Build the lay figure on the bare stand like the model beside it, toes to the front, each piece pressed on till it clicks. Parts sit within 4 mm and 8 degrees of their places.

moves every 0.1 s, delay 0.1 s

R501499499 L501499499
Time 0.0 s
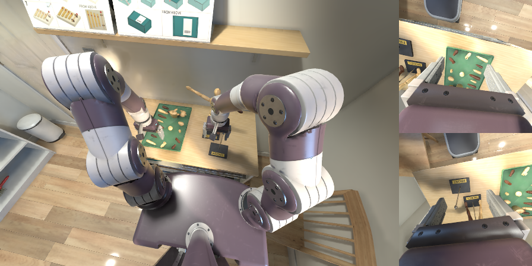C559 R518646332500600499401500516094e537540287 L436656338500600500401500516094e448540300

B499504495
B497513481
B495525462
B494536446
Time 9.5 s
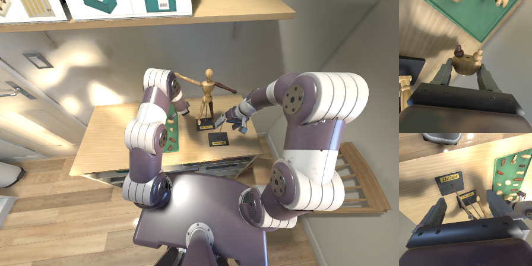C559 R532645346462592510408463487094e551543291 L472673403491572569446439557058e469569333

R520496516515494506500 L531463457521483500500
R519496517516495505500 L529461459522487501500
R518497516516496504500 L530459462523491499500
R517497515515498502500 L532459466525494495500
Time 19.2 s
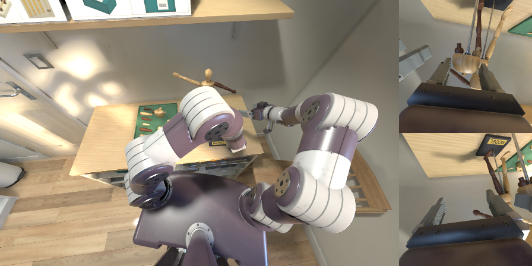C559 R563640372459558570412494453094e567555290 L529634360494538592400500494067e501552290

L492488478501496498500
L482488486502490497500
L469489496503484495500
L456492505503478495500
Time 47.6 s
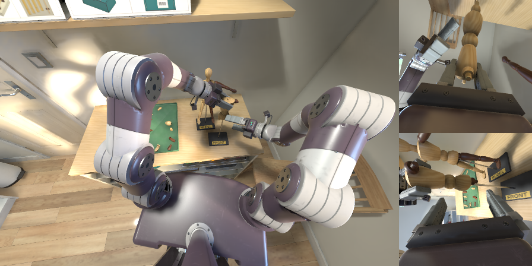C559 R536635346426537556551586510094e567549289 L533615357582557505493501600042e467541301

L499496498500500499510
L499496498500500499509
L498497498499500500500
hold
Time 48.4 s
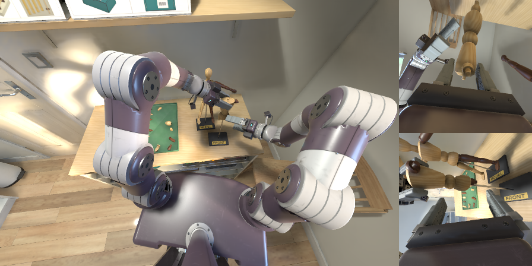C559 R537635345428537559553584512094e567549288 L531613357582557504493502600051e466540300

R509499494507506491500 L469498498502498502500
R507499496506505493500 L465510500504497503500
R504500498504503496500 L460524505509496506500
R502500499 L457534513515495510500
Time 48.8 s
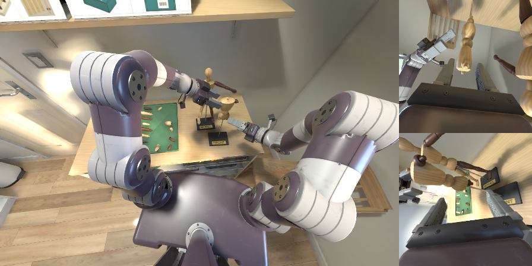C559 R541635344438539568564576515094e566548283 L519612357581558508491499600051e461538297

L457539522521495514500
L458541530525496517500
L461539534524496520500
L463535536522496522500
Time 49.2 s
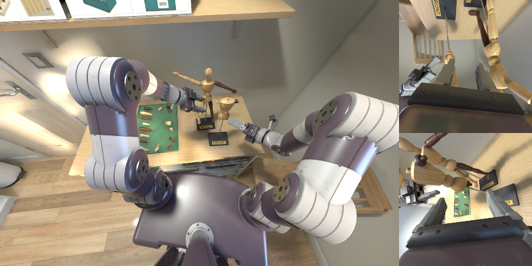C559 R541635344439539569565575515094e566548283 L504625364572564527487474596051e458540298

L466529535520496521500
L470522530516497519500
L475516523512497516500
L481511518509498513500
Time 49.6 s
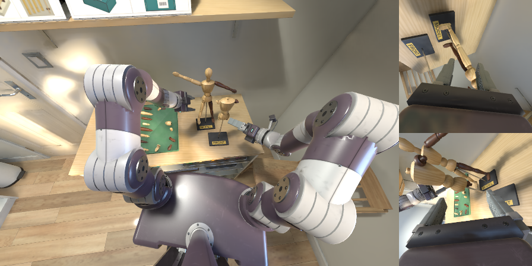C559 R541635344439539569565575515094e565548282 L488639380550570551496442582051e457547303

L488506511506498508500
hold
L498500500
L499499499500500501500
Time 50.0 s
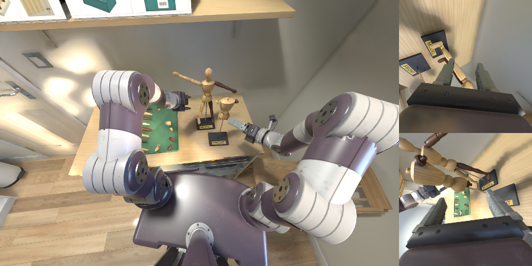C559 R541635344439539569565575515094e566548282 L483643385540570559502435576051e458550304

hold
L500500499
B499503500
B497511500
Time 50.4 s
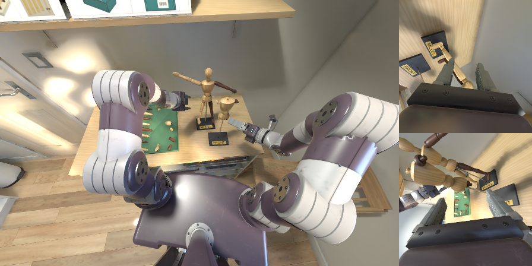C559 R541635344439539569565575515094e566548282 L483643386540571559503435576051e458550304

B493524500
R495498498500500499500 B490537500
R493498498 B487547501
B485556501
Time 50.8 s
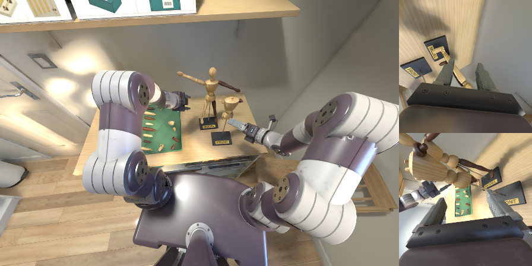C559 R540635343439539569565575515094e563547282 L482643385539571559503435576051e455550304

B483560501
B482563500
B482562500
B484560501
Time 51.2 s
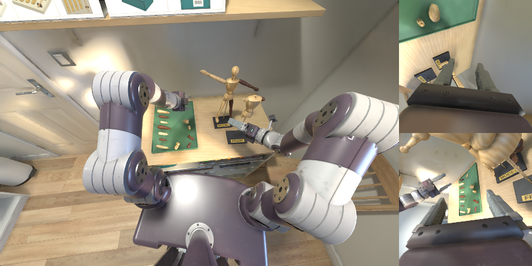C559 R541635343439539569565574515094e566547282 L483643386540571559503435576051e458550304

B485554501
B488544501
B491533500
B494521500
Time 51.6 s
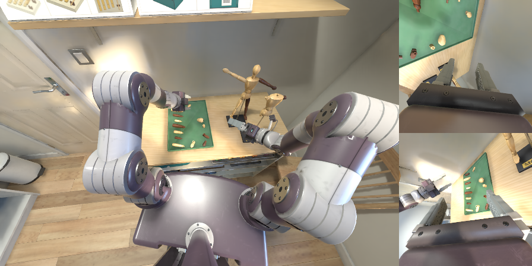C559 R542635344440539569565574515094e567547282 L484643386540570559502435576051e460550304

hold
hold
hold
hold
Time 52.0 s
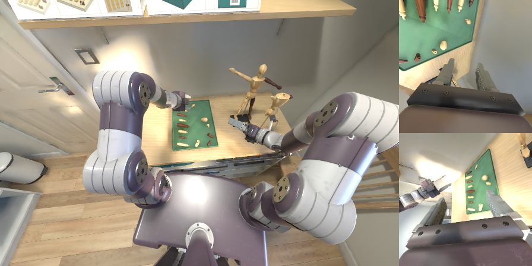C559 R542635344439539569565574515094e566548283 L484643386540570559503435576051e459550304

hold
hold
hold
hold
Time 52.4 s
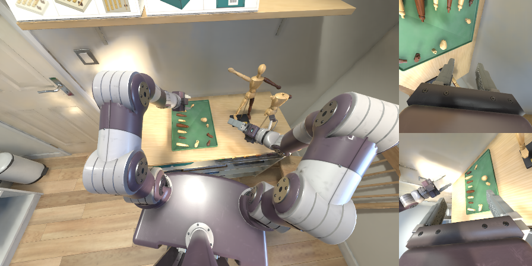C559 R541635344439539569565574515094e566547282 L483643386540571559503435576051e458550304

L500499501501500501479
L494502510503498504500
L487505521506496508500
L481511529506494513500
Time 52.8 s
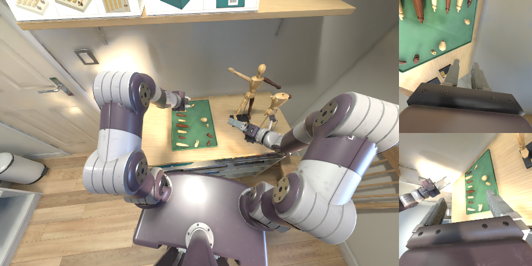C559 R541635344439539569565574515094e565547282 L482643386539570559503435576030e458551305

L478517532504492516500
L474525533499490518500
L470529532495488519500
L464530528491487520500
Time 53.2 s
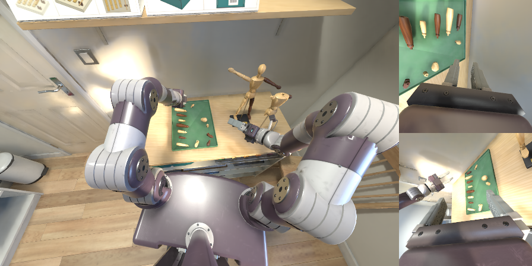C559 R541635344439539569565574515094e565547282 L473651401516573566510432573030e460561311

L460530522488486520500
L462530511483487516500
L468531501479490511500
L481532491476495503500
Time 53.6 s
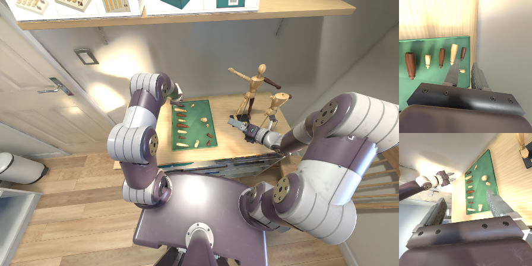C559 R541635343439539569565574515094e565547282 L458664410485584552512449585030e462567328

L494532487475499495500
L507528489478504487500
L515523493483507483500
L518517497489508483500
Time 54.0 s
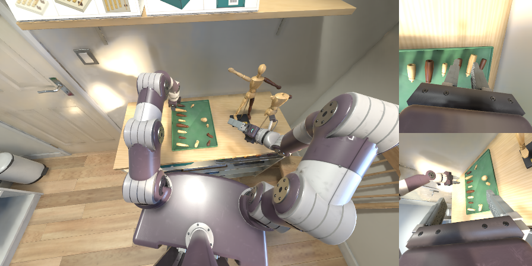C559 R541635343439539569565574515094e565547282 L453676407484596524509477597030e459577340

L516514499494507486500
L510515500498505491500
L504517500
L500511500
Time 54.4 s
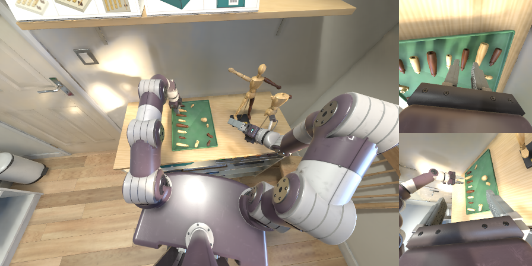C559 R541635343439539569565574515094e565547282 L460685406508599510515489598030e456586343

hold
L500499499
hold
hold
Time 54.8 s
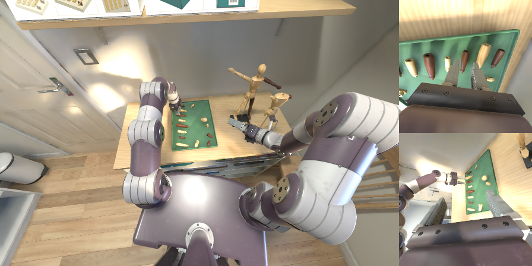C559 R541635343439539569565574515094e565547282 L460688406508599510516489598030e456588344

hold
L502509499
L504518499500501500500
L504522500
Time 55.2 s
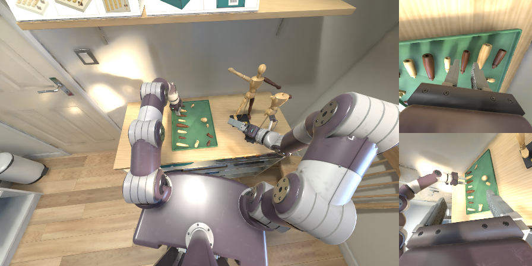C559 R541635343439539569565574515094e565547282 L461691406508599510516489598030e456589345

L503520501
L501514501
L500509500
L500503500
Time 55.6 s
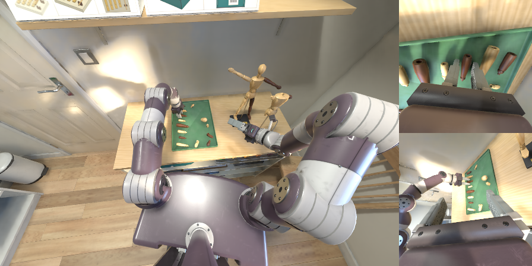C559 R541635343439539569565574515094e565547282 L462698406508599509517489598030e457596346

hold
hold
hold
L500499499500500500470
hold
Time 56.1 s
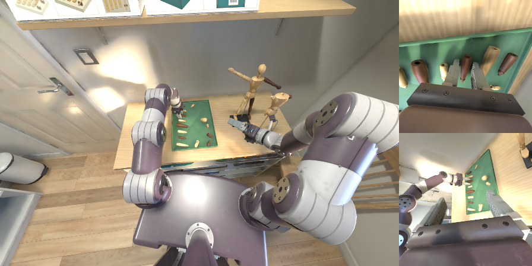C559 R541635343439539569565574515094e565547282 L462699406508599510517489598030e457597346

hold
hold
R499500500498501502500 L500493499
R498502501495503507500 L500482498
R496504503492506512500 L500476501502501500500
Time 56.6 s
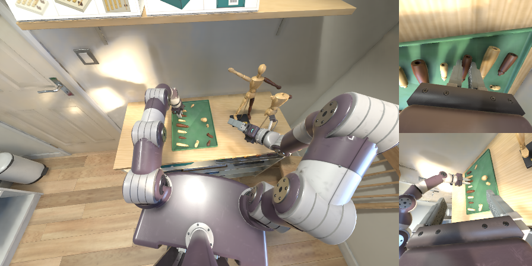C559 R541635343439539569564575514094e565547282 L462698406508599510517489598019e457597346

R494505504489508516500 L500478507505504502500
R493507505486510519500 L500485516509509505500
R492509506483512522500 L501491526515514509500
R492510507481513524500 L503495531520517511500
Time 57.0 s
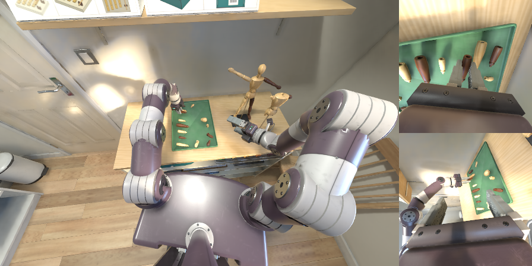C559 R539637345438537570550586499094e566550287 L462690409507599514521485597019e457590345

R491511508480514526500 L504495533522521512500
R491511508481514526500 L507495531523525513500
R491511507481513526500 L510496528523528514500
R491512507481513527500 L513495525524531515500
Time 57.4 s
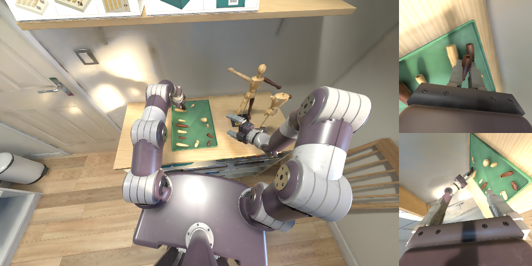C559 R535642349439534572509593464094e566555295 L463688423499590543554464577019e461591344

R492512508481514526500 L516494520523534515500
R492512508481514526500 L519492514523536515500
R491512508481514527500e496508511 L521490508522537514500e495504501
R491512508482513527500 L523489502521536512500
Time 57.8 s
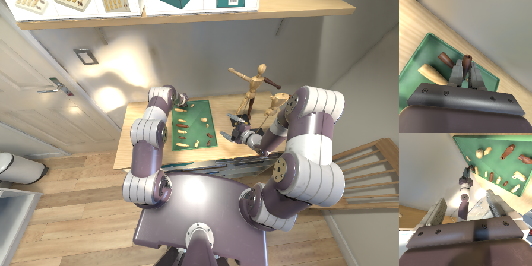C559 R532648353441532575466574442094e564561303 L470686432509573568588462529019e462594343

R491513508482514527500 L526490496519536509500
R492513508482514527500 L529490488518536506500
R492513508482514527500 L531489481517537504500
R492513507483513528500 L532487474517537501500
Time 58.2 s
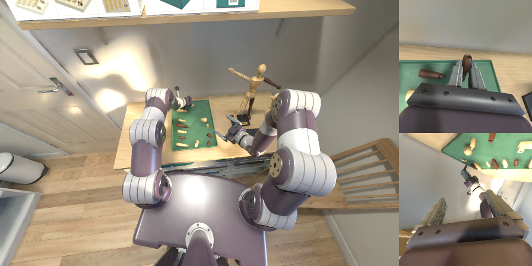C559 R528653356444529578435543437094e560568309 L479683432533558575594473479019e458595344

R492513507483513528500 L533488466516537498500
R493514507484514528500 L533488459515537496500
R492514507485514528500 L533488452514538494500
R492513507485514529500 L532489446512538492500
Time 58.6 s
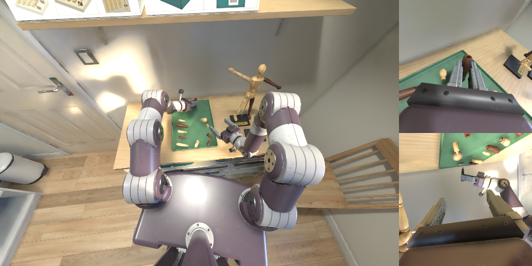C559 R525659360449527582414491449094e555575315 L494677418572540557566486426019e454597344

R492513507486514530500 L531491441510537491500
R493513507487513530500 L530494436508537492500
R494513506489512529500e482521513 L527496432506537493500
R494511505490511526500e482519511 L521498434504536494500
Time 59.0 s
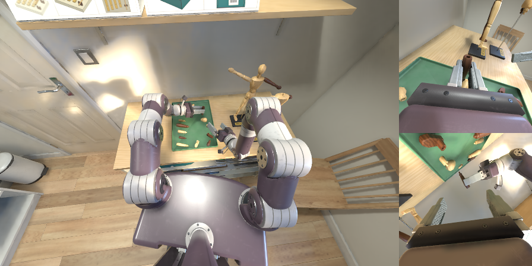C559 R522665363454524586418452470094e548583319 L506674398594526524526494404019e453602344

R494510504491510524500 L515499438503533495500
R495508503493509521500 L509501447501528496500
R496506503495508518500 L504502457500523497500
R497505501496506515500 L501507471500516498500
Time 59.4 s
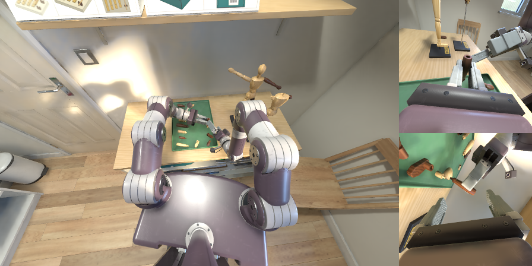C559 R519670366460520590441420492094e541590322 L513674371595518475475499403019e457606345

R497504501497504511500 L501512485500508499500
R498503500498502507500 L501512494500503500500
L500507498
L500501499
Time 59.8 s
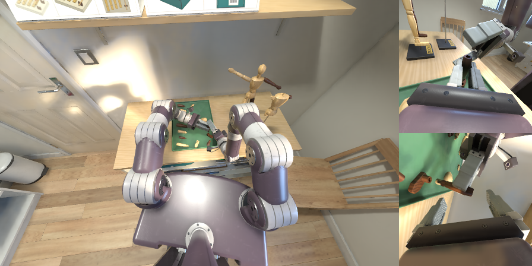C559 R518672367463518591455411499094e538594323 L514677363591516461461500408019e459612345

hold
hold
hold
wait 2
R501499499 L501499499
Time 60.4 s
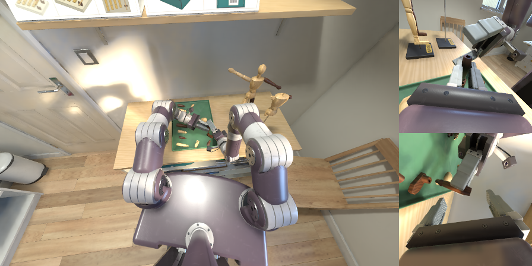C559 R518672367463518591456410499094e538594323 L514678363591516461461500408019e459612345

hold
R501499499
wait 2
L500502496500500498500
L500505494500500497500
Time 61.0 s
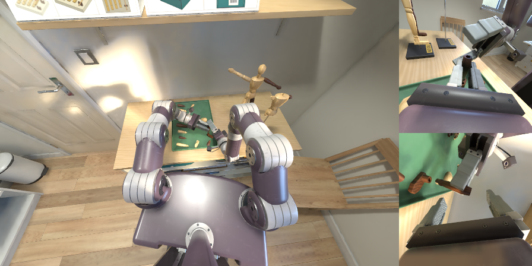C559 R518672367463518591456410499094e538594323 L514678363591516461461500408019e459612345

L501505495
L501503498500500499500
L500503499
L500504499
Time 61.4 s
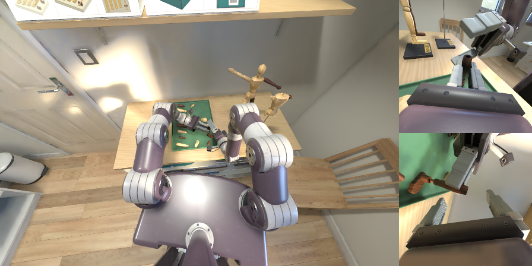C559 R518672367463518591456410499094e538594323 L514680362591513461461501408019e459615345

L500504499
L501504499
hold
hold
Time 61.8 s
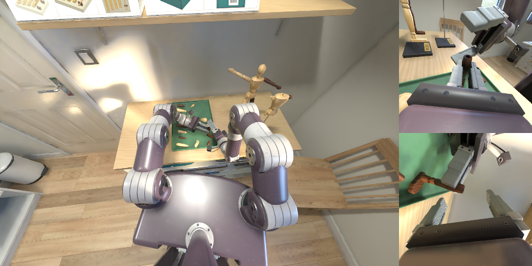C559 R518672367463518591456410499094e538594323 L514682362591513461461501408019e459618345

L500499499
hold
L500500499
L500504499500500501500
L501508499501500502500
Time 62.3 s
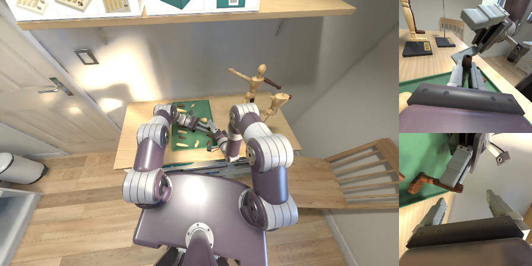C559 R518672367463518591456410499094e538594323 L514683362591513461461501408019e459618345

L501511499
L501512499501500503500
L501513498
L502512498
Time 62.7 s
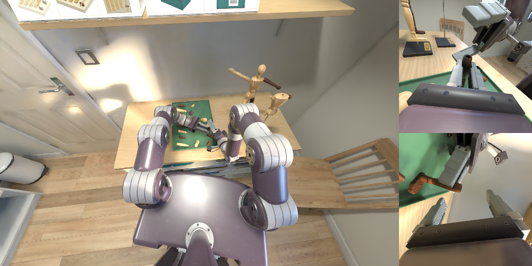C559 R518672368463517591456410499094e538594324 L514684363591512461461502408019e459621346

L502506498500500503500
L501500498500500502500
L501496498500500501500
L501491498
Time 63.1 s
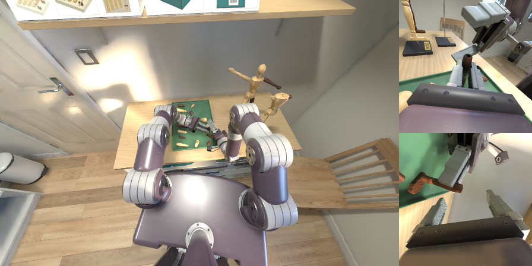C559 R518672368463518591456410499094e538594323 L514684362591513461461501408019e459619345

L500486497500500500500
L500486497
L500490498
hold
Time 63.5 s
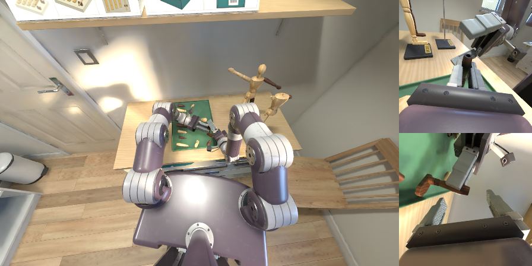C559 R518672367463517591456410499094e538594323 L514679362591513462461501408019e459614345

hold
hold
hold
R501499499500500500460 L493491502
R501499499500500500460 L485483505
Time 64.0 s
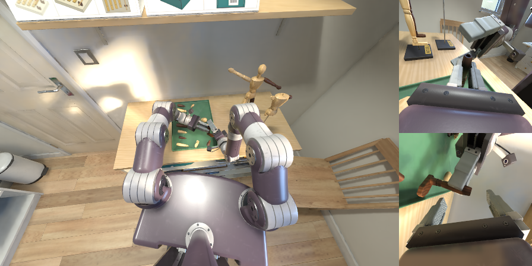C559 R518672367463518591456410499094e538594323 L514679362591513461461501408019e459614345

R500499499500500500460 L478478505498501501500
R498499499501499499481 L473476500495501502500
R491500501503494494500 L469471491490500504500
R483501504506488488500 L466467481486500506500
